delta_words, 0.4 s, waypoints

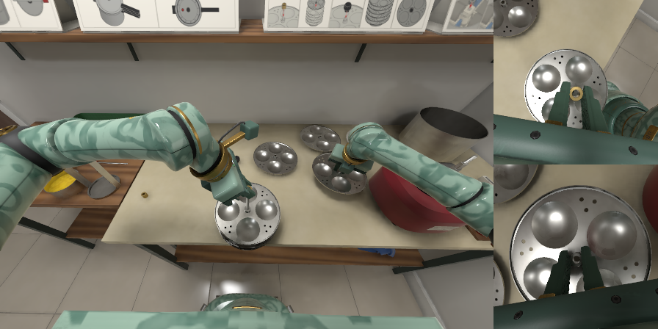R 342 470 374, 19 93 31, 85 0 -53, 16. L 2 329 202, 45 88 15, 32 0 -95, 17. Base. Camera 542, 0 77 64, 100 0 0

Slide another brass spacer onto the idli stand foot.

R right 0 tipaway 0 close 16 L left 1 down 8 ccw 1 close 16 B500501500
